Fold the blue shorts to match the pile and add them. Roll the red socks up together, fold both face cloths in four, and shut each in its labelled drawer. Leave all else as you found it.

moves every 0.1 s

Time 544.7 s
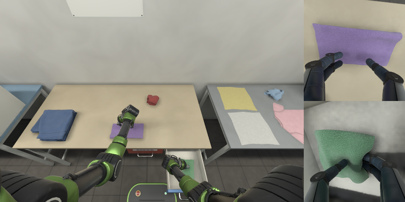C552 R562773297526597500403526500032t500475645i512524646m488524646e555657248 L453723364500600505400500501055t500537646i512464646m488464646e455650277 E500552

R503500499500500498500t500498501
Rt500503499i500497499m500497499
Rt500507498i500494499m500494499
Ri500496499m500495499
Rt500503500m500498500
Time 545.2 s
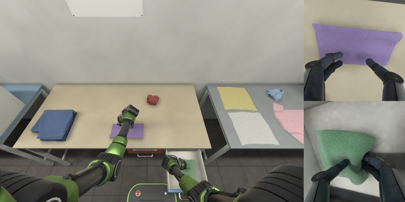C552 R563773297527596500404527500025t500479645i512520646m488520646e555657249 L453723364500600506400500501055t500537646i512464646m488464646e455650277 E500552

Ri500499500m500499500
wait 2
R501499500501500499500t500503500i500498500m500498500
R503498500t500508498i500494499m500494499
R504497499t500517493i500487496m500487496
R504497499t500526487i500479492m500479492
R504497499t500524488i500480492m500480492
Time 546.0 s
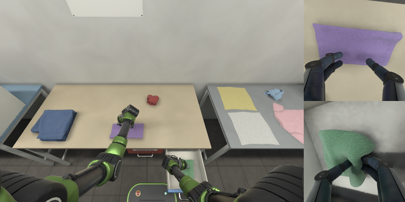C552 R563772297528596500404528501010t500487642i512514645m488514644e556657248 L453723364500600505400500501055t500537646i512464646m488464646e455650277 E500552

R503498499
R503498499i500483493
R503498499t500521489m500484493
R503498499
R503498499i500483493
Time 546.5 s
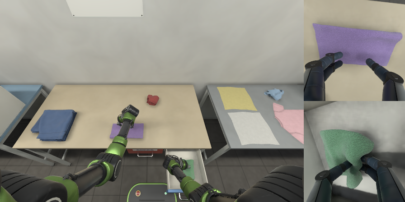C552 R565772297528596500404528501006t500488642i512512644m488511644e556657247 L453723364500600505400500501055t500537646i512464646m488464646e455650277 E500552

hold
hold
hold
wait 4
R502496500
R504492500500499501500
